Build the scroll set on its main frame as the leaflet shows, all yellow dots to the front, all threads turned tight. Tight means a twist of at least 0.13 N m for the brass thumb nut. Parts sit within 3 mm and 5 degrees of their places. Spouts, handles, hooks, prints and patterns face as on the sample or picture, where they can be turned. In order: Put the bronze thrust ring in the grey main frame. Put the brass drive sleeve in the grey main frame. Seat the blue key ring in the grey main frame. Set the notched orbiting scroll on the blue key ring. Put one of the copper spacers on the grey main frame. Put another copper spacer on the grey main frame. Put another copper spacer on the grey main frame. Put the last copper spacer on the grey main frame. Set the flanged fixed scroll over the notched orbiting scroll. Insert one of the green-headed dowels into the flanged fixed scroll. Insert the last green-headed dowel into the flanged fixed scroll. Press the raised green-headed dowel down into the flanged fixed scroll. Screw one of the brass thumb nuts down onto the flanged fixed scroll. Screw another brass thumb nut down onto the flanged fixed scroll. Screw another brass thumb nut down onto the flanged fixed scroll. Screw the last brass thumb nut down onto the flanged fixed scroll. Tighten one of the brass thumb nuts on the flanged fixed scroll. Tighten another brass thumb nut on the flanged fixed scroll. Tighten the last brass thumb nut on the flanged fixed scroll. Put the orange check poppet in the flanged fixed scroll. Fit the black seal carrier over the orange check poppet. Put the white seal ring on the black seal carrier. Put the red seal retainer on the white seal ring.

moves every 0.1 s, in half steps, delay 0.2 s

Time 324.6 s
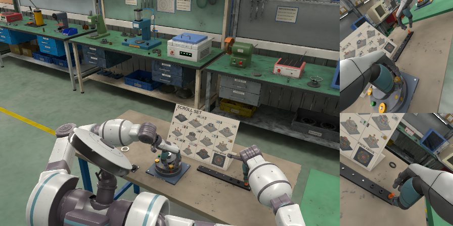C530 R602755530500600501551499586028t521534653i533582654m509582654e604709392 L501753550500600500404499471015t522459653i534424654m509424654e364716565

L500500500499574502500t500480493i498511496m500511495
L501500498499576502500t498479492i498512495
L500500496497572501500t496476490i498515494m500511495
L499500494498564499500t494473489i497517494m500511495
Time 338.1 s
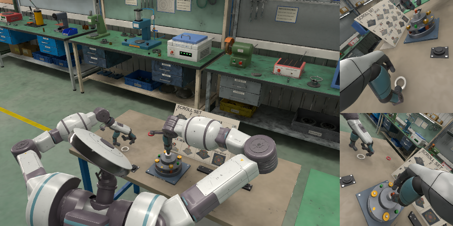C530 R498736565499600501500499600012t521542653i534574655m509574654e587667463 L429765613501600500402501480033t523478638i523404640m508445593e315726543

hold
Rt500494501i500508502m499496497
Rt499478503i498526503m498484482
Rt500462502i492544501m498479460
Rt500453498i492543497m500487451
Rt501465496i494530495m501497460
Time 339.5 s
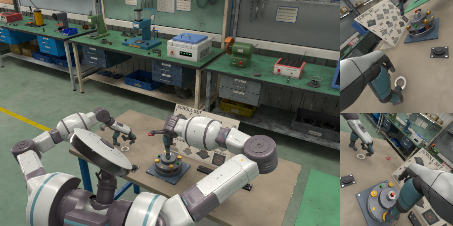C530 R499735566499600501500499600079t521491653i522627653m508554593e587667462 L429765613501600499402501480033t523478638i523404640m508445593e315726543

R590456513t500511500i500489500
R602456513500498500500t500511500i500490500
R606454515t500510499i500490500
R607454514t501510493i500490494e521518454
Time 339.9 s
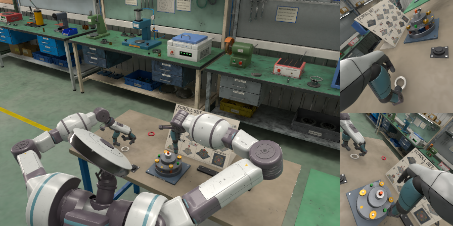C530 R511728567499600501500499600061t521503653i522614655m508554593e591669455 L429765613501600500402501480033t523478638i523404640m508445593e315726543

R606454515t502511486i501490489e520520460
R607454516501500498500t500504493i500496493
R607456516i501497492
R607458514t500501497
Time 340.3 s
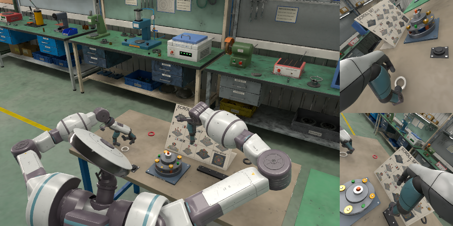C530 R532719571499600502499498600040t523517647i522599649m508554593e595672446 L429765613501600500402501480033t523478638i523404640m508445593e315726543

R608458515t500504494i501497494
R608460515t499502496i500500499e506512490
R610466516t500500499
R612472517
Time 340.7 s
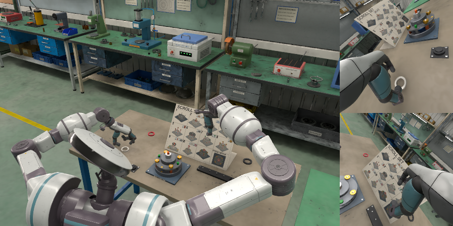C530 R557709575499600502499498600034t523521640i523595641m508554593e597674441 L429765613501600500402501480033t523478638i523404640m508445593e315726543

R612470517
R610472516501498498500
R612472517
R613472515e496504521
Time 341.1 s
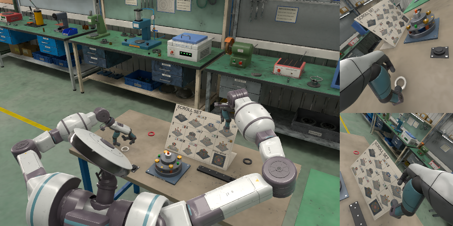C530 R577703578499600502499498600035t523520640i523596641m508554593e597675441 L430765613501600500402501480033t523478638i523404640m508445593e315726543

R613472515e494504529
R607476516
R594492515501500498500
R575512511
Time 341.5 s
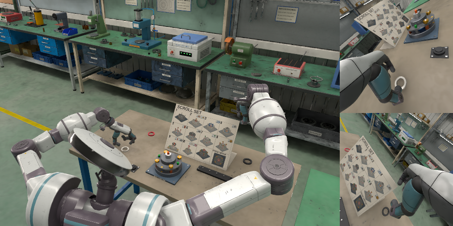C530 R603697581499600502498498600035t523520640i523596641m508554593e596675447 L430765613501600500402501480033t523478638i523404640m508445593e315726543

R548544506
R524572503
R509590501
R502596501
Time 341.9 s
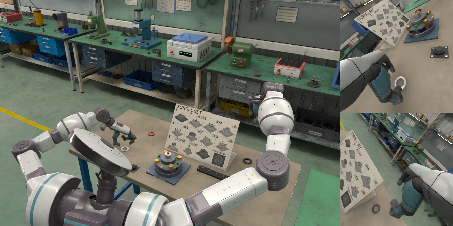C530 R616699584500600503498497600035t523520640i523596641m508554593e595676450 L429765613501600500402501480033t523478638i523404640m508445593e315726543

R497596501
R498598499e515542483
R500596500
R501598498
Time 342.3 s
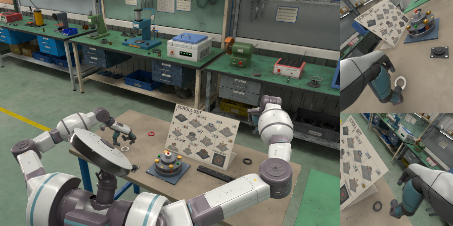C530 R617718584500600503498497600035t523520640i523596641m508554593e598683447 L429765613501600500402501480033t523478638i523404640m508445593e315726543

R500598500
R500598500
R500596500
R500596500
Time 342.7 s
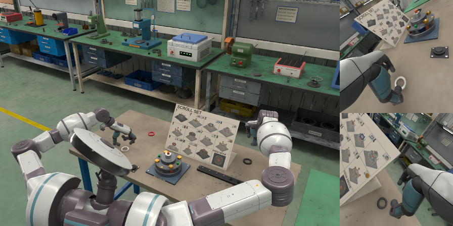C530 R617741584500600503498498600035t523520640i523596641m508554593e601692445 L429765613501600500402501480033t523478638i523404640m508445593e315726543

R500588500e506536499
R500578500
R500556500
R498534499
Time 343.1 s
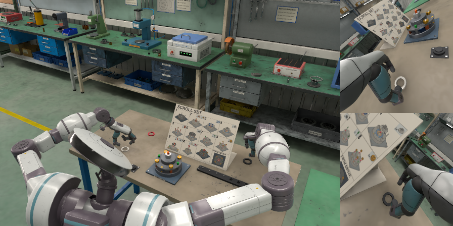C530 R617757584500600502498498600035t523520640i523596641m508554593e602697445 L429765613501600500402501480033t523478638i523404640m508445593e315726543

R498514499
hold
hold
R502504501
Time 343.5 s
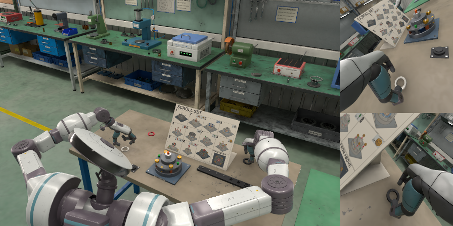C530 R617766584500600503498497600035t523520640i523596641m508554593e602700445 L429765613501600500402501480033t523478638i523404640m508445593e315726543

R502508501
R500518500
R500522500
R500526500
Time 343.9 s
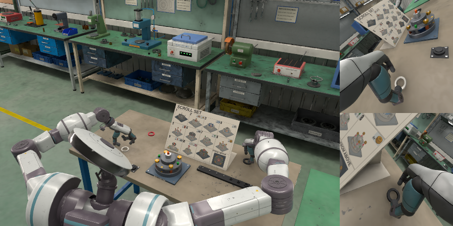C530 R617767584500600503498497600035t523520640i523596641m508554593e602700445 L429765613501600500402501480033t523478638i523404640m508445593e315726543

R500524500
R500520500
R500512500
R500506500
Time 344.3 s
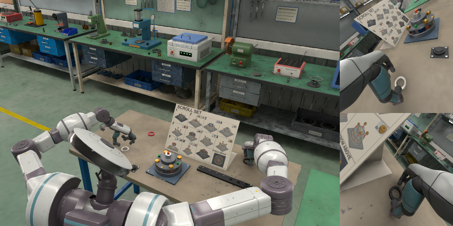C530 R617772584500600503498497600035t523520640i523596641m508554593e602702445 L429765613501600499402501480033t523478638i523404640m508445593e315726543

R500504500
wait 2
Rt501503494i501497494
Rt502505494i502495494
Ri501495495
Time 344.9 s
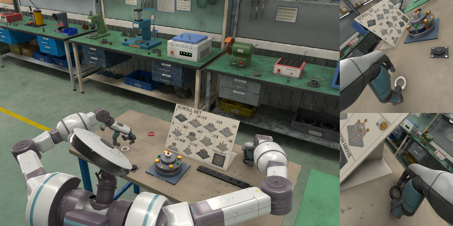C530 R617773584500600503498497600034t523521638i523595640m508554593e602702446 L429765613501600500402501480033t523478638i523404640m508445593e315726543

R500500500t501504498i501495498
hold
Rt499500501i500498500
Rt500501502i501496499m500500499
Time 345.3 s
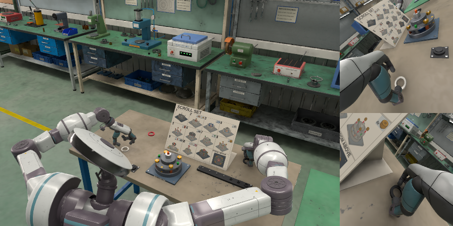C530 R617773584500600503498497600027t524525634i525591635m508554593e602702446 L429765613501600500402501480033t523478638i523404640m508445593e315726543

Rt500506501i501492498m501499496
Rt501510499i502490496
Rm500500496
Rt501511496i502490497m500500496
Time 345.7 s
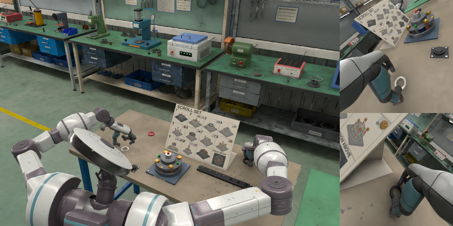C530 R617773584500600503498497600027t524524636i525589635m509553590e602702446 L429765613501600500402501480033t523478638i523404640m508445593e315726543

Ri501490497m500500496
Rm500500496
R500502500m500500496
hold
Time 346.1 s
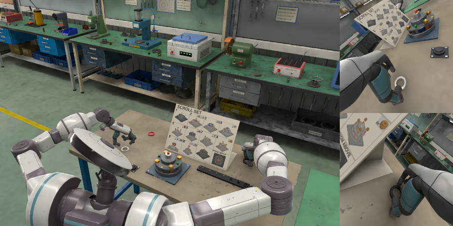C530 R617773584500600503498497600027t524525635i525590635m509554585e602702446 L429765613501600499402501480033t523478638i523404640m508445593e315726543

Rm500500496
R500500500
R500496500
R500482500m500502498
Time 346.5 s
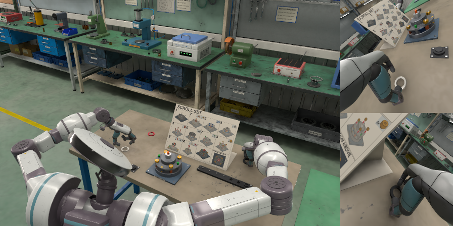C530 R617773584500600503498497600027t524525635i525590635m509554581e602702446 L429765613501600500402501480033t523478638i523404640m508445593e315726543

R500466500
R497448498
R493434493
R480432479
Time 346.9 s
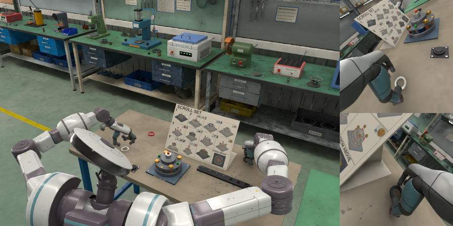C530 R617767583500600503498497600028t524525635i525590635m509556579e602700445 L429765613501600499402501480033t523478638i523404640m508445593e315726543

R463442456
R445458436e513498426
R433468422
R427476416
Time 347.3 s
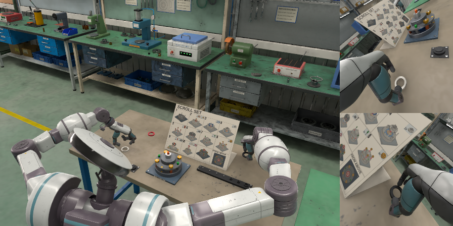C530 R610756576501600503498497600028t524525635i525590635m509556579e604696435 L429765613501600499402501480033t523478638i523404640m508445593e315726543

R424478414
R423478415499500502500
R423478415
R424478414
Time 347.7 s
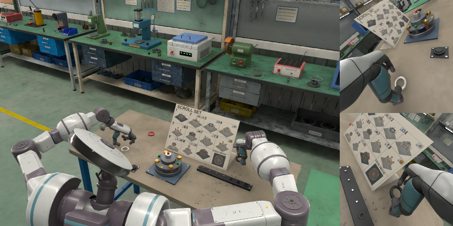C530 R595751558501600504498496600028t524525635i525590635m509556579e605699417 L429765613501600499402501480033t523478638i523404640m508445593e315726543

R424480414
R424478414
R423478415
R423478422
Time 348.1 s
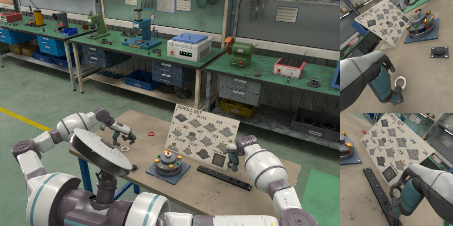C530 R580746541501600504498496600028t524525635i525590635m509556579e605703402 L429765613501600499402501480033t523478638i523404640m508445593e315726543

R423480434
R418482462
R412488498
R407490532e509458569
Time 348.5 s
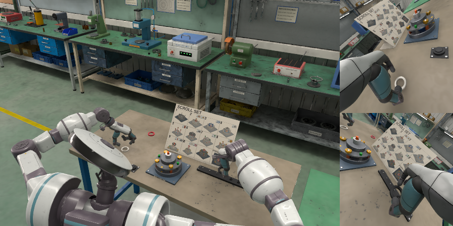C530 R564742527500600504499496600028t524525635i525590635m509556579e604707393 L430765613501600500402501480033t523478638i523404640m508445593e315726543

R404492554e508448594
R402494564
R404492565
R405492564
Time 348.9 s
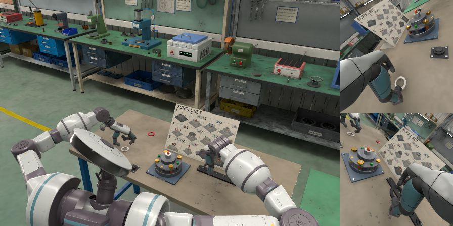C530 R545740536500600502498498600028t524525635i525590635m509556579e605697410 L429765613501600499402501480033t523478638i523404640m508445593e315726543

R403492563e484446614
R402492564e477450617
R404492565e470452618
R404490565e462450615
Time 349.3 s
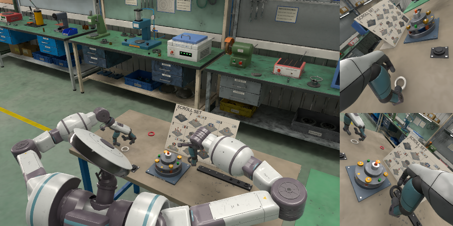C530 R525739549500600502498498600028t524525635i525590635m509556579e602686434 L429765613501600500402501480033t523478638i523404640m508445593e315726543

R405492564e457456612
R412496559e455466604
R424502552e461476586
R445506537e469484563
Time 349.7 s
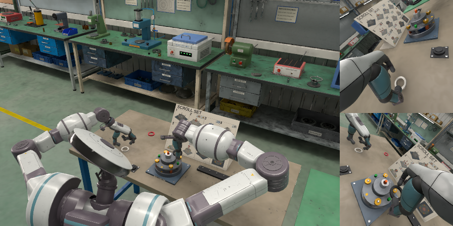C530 R506737562500600502498498600028t524525635i525590635m509556579e593676457 L429765613501600499402501480033t523478638i523404640m508445593e315726543

R469508521e483496536
R489508507
R497504501
hold
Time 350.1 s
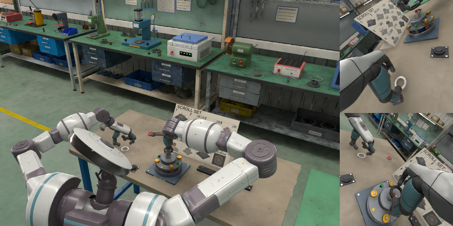C530 R498739567500600502498498600028t524525635i525590635m509556579e589674465 L429765613501600499402501480033t523478638i523404640m508445593e315726543

hold
hold
R500504500 L499500502500498500500
R503510499499502502500
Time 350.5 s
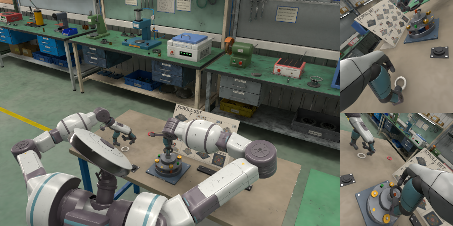C530 R497739567499600502498498600028t524525635i525590635m509556579e588674466 L429765613501600500402501480033t523478638i523404640m508445593e315726543

R503516499 L500504500
R500520500497500501500 L500510500
R500520500 L499512502
R500518500 L499512502
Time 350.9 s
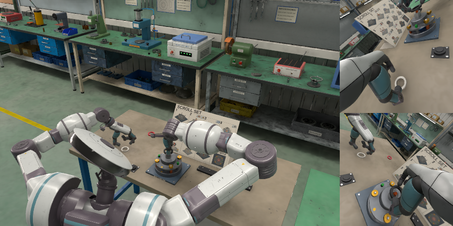C530 R498742567499600501499498600028t524525635i525590635m509556579e589675466 L429765613501600500402501479033t523478638i523404640m508445593e315727543

R500516500
R500516500
R500516500 L500500500
R500520500
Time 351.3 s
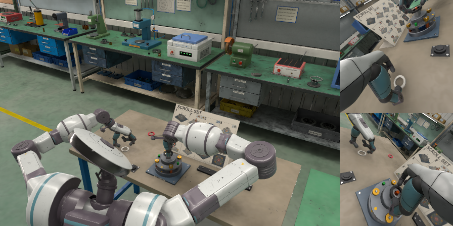C530 R498745567499600501498499600028t524525635i525590635m509556579e589677467 L429767614501600500402501479033t523478638i523404640m508445593e315727543

R500520500
R500520500
R500514500
R500510500
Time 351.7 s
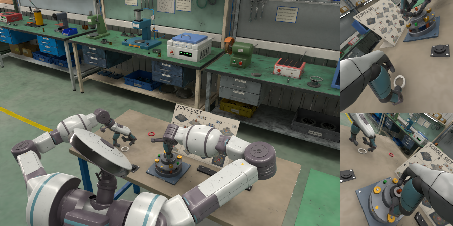C530 R498749567499600501498499600028t524525635i525590635m509556579e589678468 L429767614501600500402501479033t523478638i523404640m508445593e315727543

hold
hold
hold
Rt500506498i500495499 L500504500
R500500500500502500500t500501500i500499500 L500510500
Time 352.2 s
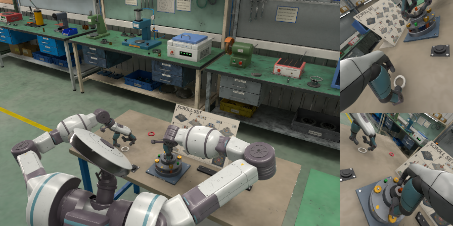C530 R498750567499600501498499600028t525525635i525590635m509556579e589678468 L429767614501600500402501479033t523478638i523404640m508445593e315727543

Rt500499501i500501500e502506501 L500518500
Rt499499502 L501524498
L501528498501500498500
R501498503i500502500m500499502 L500526500
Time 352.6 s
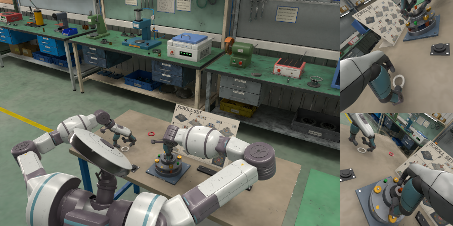C530 R498750567499600501499499600029t524524636i525590636m509556579e589679468 L429770613501600499402501479033t523478638i523404640m508445593e315729542

R500492500t499500501 L499518502
R502480501 L500512500
R507460504t501500500i500501500m500500503
R515438509t501500498m500500507 Lt500501501
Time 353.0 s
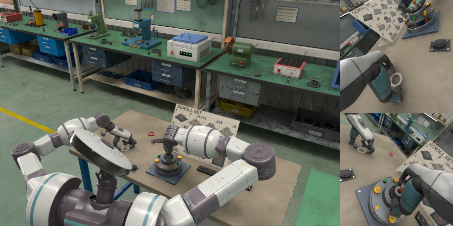C530 R498749567499600501499499600030t523523637i525592636m509555580e589679468 L429774614502600500402502479033t524479638i523404640m508445593e314730542

R525418513t501501496m500500508e501476479 L500506500
R533408515t500500497m500500507e499474478
R538402519m500500505e499474478
R537400520m500500504e495468481 L500506500500500500500
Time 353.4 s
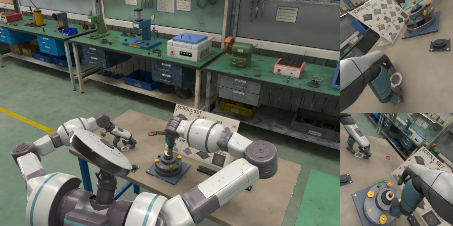C530 R501736569499600501499499600029t524524635i525593636m509554588e589674465 L429774613502600500402502479033t523478638i523404640m508445593e314730542

R539398521e493468484
R539398521e491468488
R540400522498500499500e493476493
R540402522
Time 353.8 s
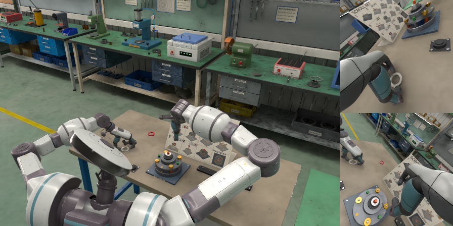C530 R509715573499600501499499600030t524524634i525593636m509554592e589668461 L429774613501600500402502479034t523479638i523404640m508445593e314730542

R544404524 Lt501502501
R542404523
R537422520e488480504
R528444515e491490506
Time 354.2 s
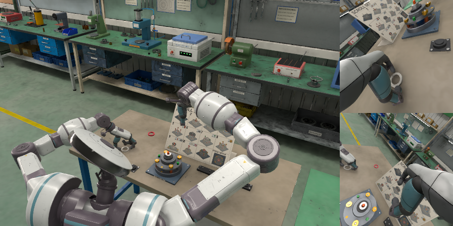C530 R518695577499600501499499600030t524524634i525593636m509554593e587663459 L429774613501600500402501479034t523479638i523404640m508445593e314730542

R519474511 Le497496498
hold
R502502504
hold
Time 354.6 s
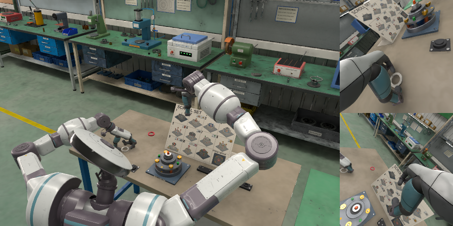C530 R523685580499600501499499600030t524524634i525593636m509554593e585660460 L429774613501600500402501479034t523479638i523404640m508445593e314730542

hold
R500500500
hold
Lt501497496i501504495
Lt501495495i501505495
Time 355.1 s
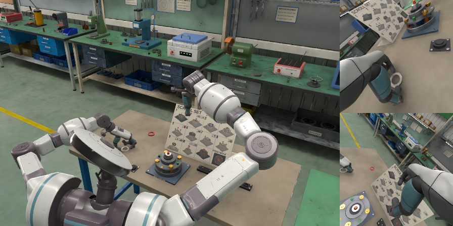C530 R523685580499600501499499600030t524524634i525593636m509554593e585660460 L429774613501600500402501479034t523479638i523404640m508445593e314729542

Lt501495496i501505496
Li500504499
Li501505500
Lt500502502i500501500
